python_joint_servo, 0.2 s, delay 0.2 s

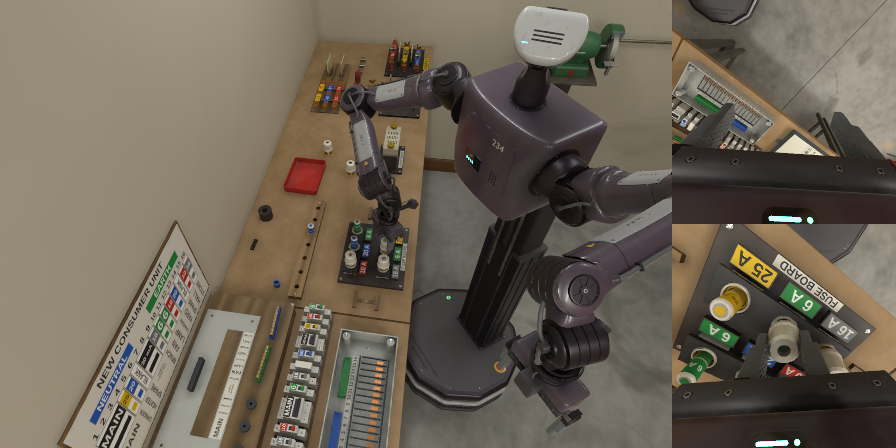R joints 55 48 -92 119 -75 -34 153, 301 -154 79, 0 0 -100, -7 100 0, 33. L joints -3 139 -3 97 -74 48 103, 404 482 470, 0 0 -100, 0 100 0, 110. Torso joints 923. Base. Camera 771 594 1249, -24 -59 -77, -90 43 -5
right.servo_j([0.967, 0.841, -1.599, 2.081, -1.317, -0.585, 2.674])
right.gripper.move(0.033)
left.servo_j([-0.055, 2.427, -0.059, 1.686, -1.298, 0.833, 1.805])
left.gripper.move(0.110)
torso.move(0.923)
base.move(0.000, 0.000, 0.000)

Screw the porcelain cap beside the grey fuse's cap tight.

right.servo_j([0.968, 0.841, -1.598, 2.080, -1.320, -0.583, 2.683])
right.gripper.move(0.048)
left.servo_j([-0.057, 2.428, -0.059, 1.685, -1.298, 0.833, 1.805])
